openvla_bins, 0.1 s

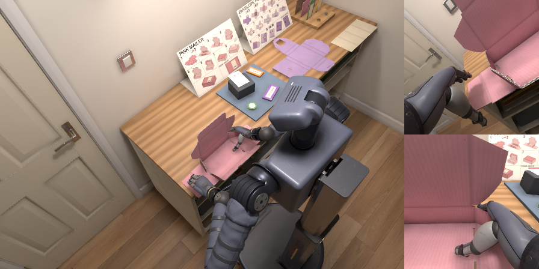R 152 38 1603, -53 63 57, -44 -78 44, 83, tips 23 -4 124, 21 94 126, 4 94 125, -10 96 121, -27 93 108. L 3 250 1438, -13 33 93, 65 74 -17, 96, tips 15 12 123, 21 -104 125, 4 -106 126, -12 -107 122, -28 -104 102. Base. Camera 2184, -11 -57 -82

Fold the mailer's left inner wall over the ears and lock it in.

128 128 128 127 129 127 211 128 128 128 128 128 128 128 128 128 128 128 128 128 128 128 132 133 127 134 124 130 255 128 128 128 128 128 128 128 128 128 128 128 128 128 128 128 128 128 128
